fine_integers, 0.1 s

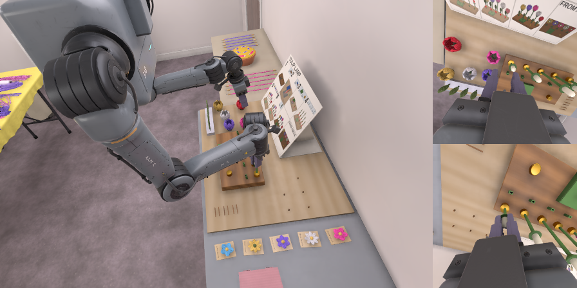R 362 -12 135, 0 0 -100, -53 85 0, 13. L 363 281 210, 17 2 -98, 9 -100 0, 30. Base. Camera 258 -642 928, -4 69 -72, 99 -8 -13
36185,-1203,13474,-8630,30176,-40,1251,36266,28061,21036,-31165,-1460,-2734,2987,0,0,0

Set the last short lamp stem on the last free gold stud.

36185,-1205,12574,-8623,30169,-18,0,36268,28047,21033,-31167,-1460,-2732,2986,6,-8,0
